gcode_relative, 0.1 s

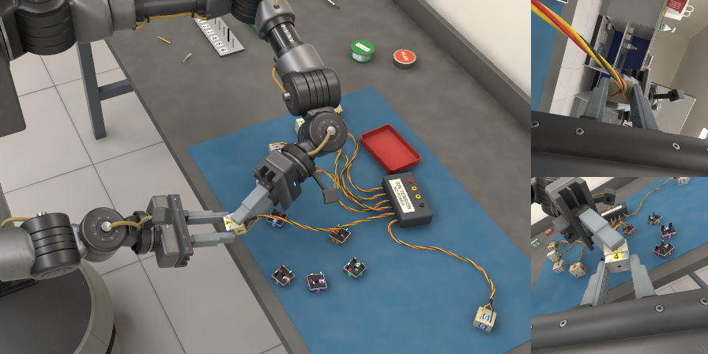R 471 411 82, 14 95 -27, 97 -19 -17, 28. L 477 441 90, 32 -90 -31, 12 -29 95, 28. Camera 1160 91 1061, -58 33 -75, 46 89 4

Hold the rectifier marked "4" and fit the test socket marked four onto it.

T1 G91 G1 X0.3 Y-0.5 Z0.0 A-0.2 B0.0 C0.2 S42.7
T2 G91 G1 X0.0 Y0.0 Z0.0 A0.0 B0.0 C0.0 S0.0
